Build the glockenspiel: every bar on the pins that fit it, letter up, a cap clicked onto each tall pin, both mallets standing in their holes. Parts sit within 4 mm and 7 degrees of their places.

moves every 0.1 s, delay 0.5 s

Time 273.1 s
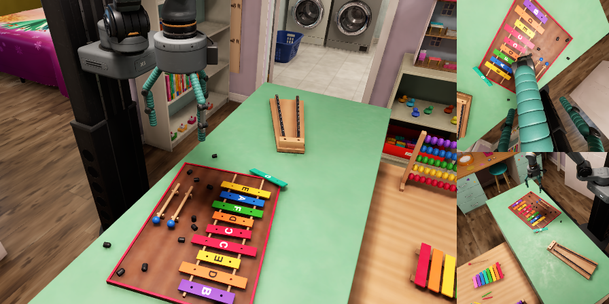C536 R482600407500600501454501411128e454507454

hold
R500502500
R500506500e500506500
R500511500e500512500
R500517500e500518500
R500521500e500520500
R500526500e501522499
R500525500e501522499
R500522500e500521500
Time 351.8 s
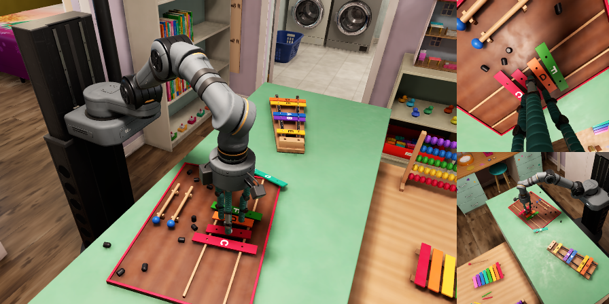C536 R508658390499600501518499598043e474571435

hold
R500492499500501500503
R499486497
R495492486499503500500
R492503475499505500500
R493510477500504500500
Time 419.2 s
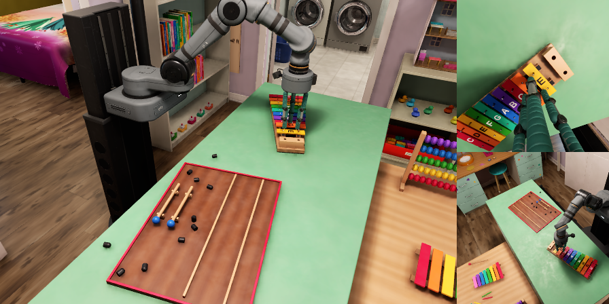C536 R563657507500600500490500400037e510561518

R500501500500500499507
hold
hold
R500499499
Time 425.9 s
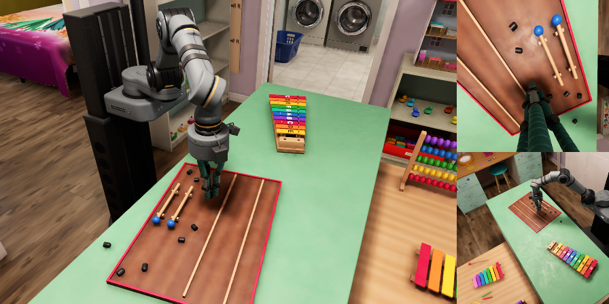C536 R496656417501600500400501501012e473562466

R532496545501488500500
R532497544501488500500
R532497544500489500500
R532497544500489500500
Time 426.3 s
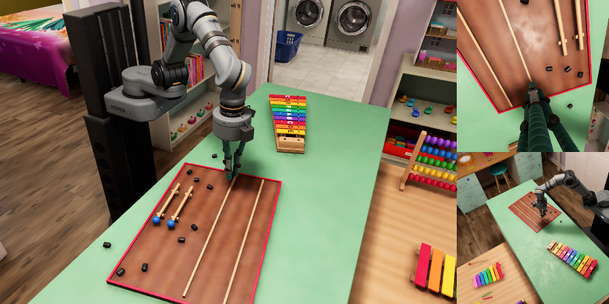C536 R510655436500600500401500485012e480557480

R532497545501489500500
R532497544501489499500
R531497544501489499500
R531496544500489500500
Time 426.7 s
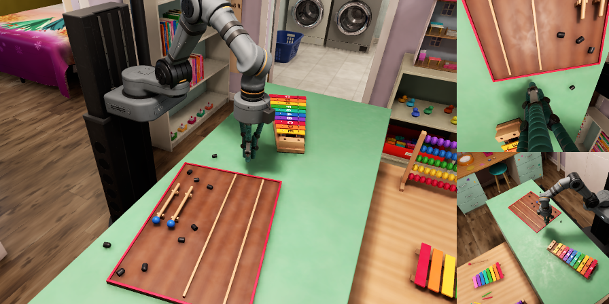C536 R524653455500600500405500468012e487554492

R532496544500489500500
R532497545500489500500
R532497544501489499500
R532497545501489499500
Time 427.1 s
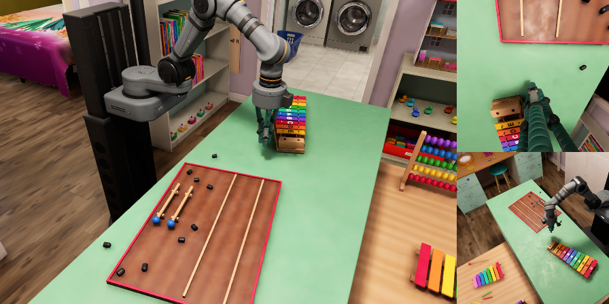C536 R537652474500600500412500453012e493554503

R531497545500489499500
R531497544500489500500
R530497542500489500500
R527499538501490499500
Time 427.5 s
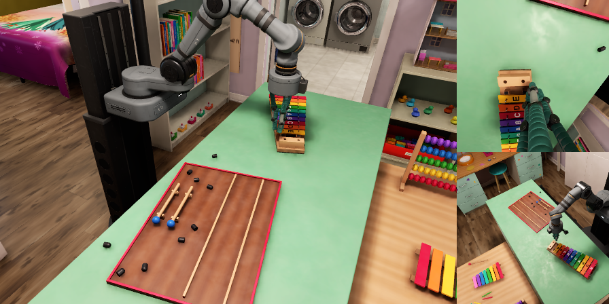C536 R551651493499600500421500439012e501555513

R519504527501493499500
R511507515500495499500
R505505505
hold
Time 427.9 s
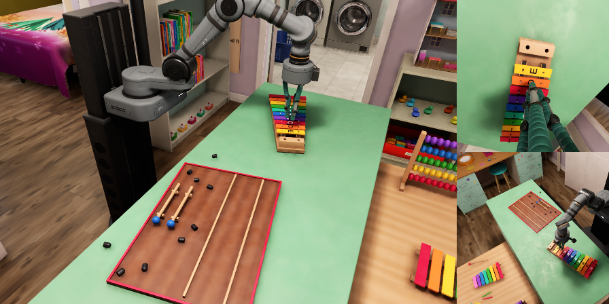C536 R565649512499600500432500426012e510560522

hold
hold
hold
hold
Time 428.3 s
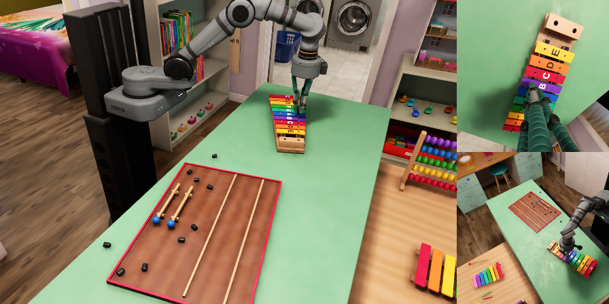C536 R573650524500600500441500419012e516566529

hold
R500505499
R500510498499500501500
R500511499
R500508500499500500500
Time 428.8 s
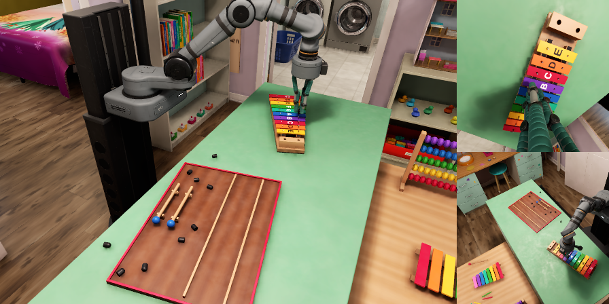C536 R574651524500600500442500419012e516566529

R500507500
R500508500
R500510500
R499510500
